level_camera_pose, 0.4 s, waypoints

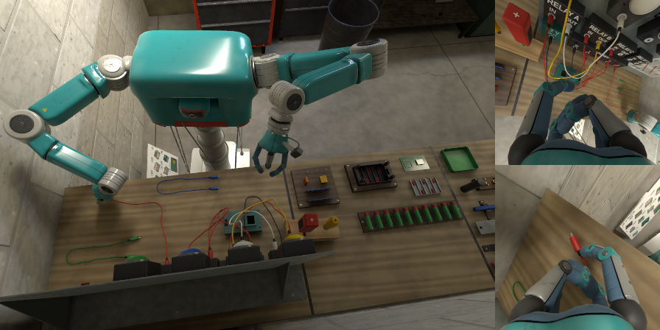R -565 964 316, -60 80 5, 79 61 -7, 0, tips 0 22 80, 15 0 123, 0 -7 98, -15 0 123. L 63 667 288, -18 80 -58, -24 -60 -76, 0, tips 0 -22 80, 15 0 123, 0 7 98, -15 0 123. Base. Camera 1860, 1 91 42, 100 -1 0
R359741329440580505579561493000t500500500i500500500m500500500r500500500 L516667322482580442476440424000t500500500i500500500m500500500r500500500 B500500500

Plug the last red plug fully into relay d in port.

R357742329440580507579561491000t500501505m500490489 Lt500499505m500509489
